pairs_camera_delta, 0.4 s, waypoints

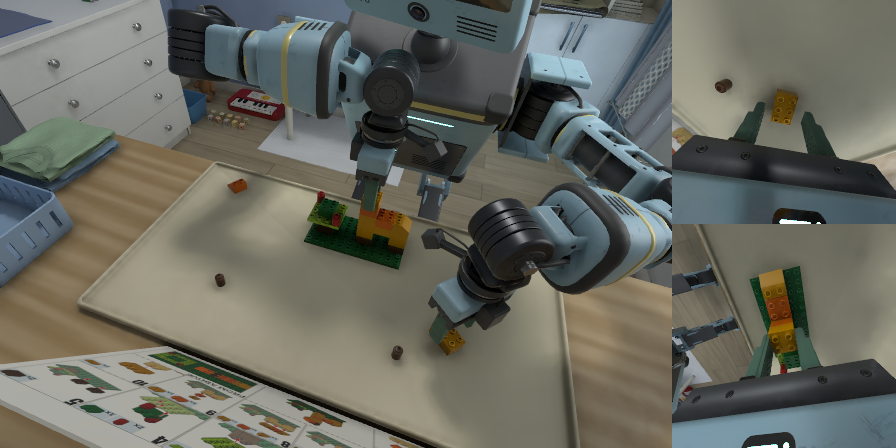R 64 -49 643, -6 69 72, -31 67 -67, 31. L 181 159 561, -7 68 73, 88 -30 36, 52. Base. Camera 552, 6 -69 -72

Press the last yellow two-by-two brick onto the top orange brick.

R: rotation rx=+0.1 ry=+0.0 rz=-0.1 grip=+12 | L: position x=-2 y=+16 z=+17 rotation rx=-0.4 ry=+0.2 rz=-0.3 grip=-12
